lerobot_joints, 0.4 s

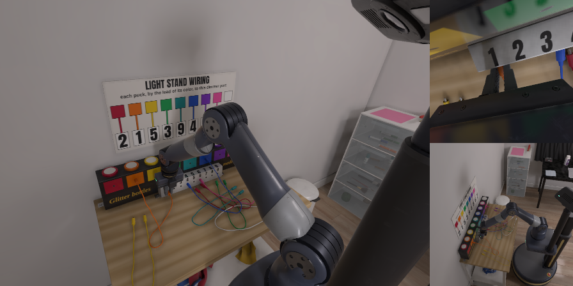R joints -14 58 68 -4 43 16, 639 135 38, 21 0 -98, 0 -100 0, 12. Torso joints 445. Base. Camera -84 386 712, 73 -48 -49, -53 -85 5
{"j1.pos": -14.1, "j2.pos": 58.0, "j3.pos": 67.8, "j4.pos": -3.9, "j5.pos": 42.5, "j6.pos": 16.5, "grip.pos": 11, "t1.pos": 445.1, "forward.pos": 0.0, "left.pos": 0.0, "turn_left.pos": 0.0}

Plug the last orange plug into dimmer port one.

{"j1.pos": -14.2, "j2.pos": 57.8, "j3.pos": 68.1, "j4.pos": -3.9, "j5.pos": 42.5, "j6.pos": 16.6, "grip.pos": 21, "t1.pos": 445.3, "forward.pos": -0.2, "left.pos": 0.0, "turn_left.pos": 0.0}
